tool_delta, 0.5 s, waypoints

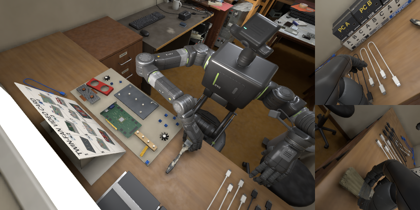R 214 701 290, -16 97 -18, 80 2 -60, 32, tips 15 23 124, 21 71 125, 5 70 125, -12 65 122, -28 68 109. L 437 574 160, 0 100 0, 66 0 75, 96, tips 15 12 123, 21 -106 124, 4 -106 125, -13 -107 122, -28 -104 102. Base. Camera 1531, 7 81 58, 100 -9 0

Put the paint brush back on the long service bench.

R503500515500500500485t501528491i500485496m500487495r500498499l500500500 L500500500 B500500500
